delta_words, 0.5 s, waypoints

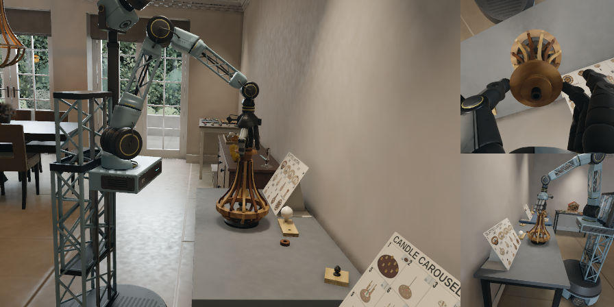R 93 313 1680, 1 100 1, 33 -1 94, 96, tips 0 -63 176, 30 95 176, 0 57 178, -30 101 175. Base. Camera 674, 1 20 98, 100 -5 0

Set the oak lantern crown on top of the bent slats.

R down 5 away 1 close 14t500521500i500500500m500471496r500507496 B500500500
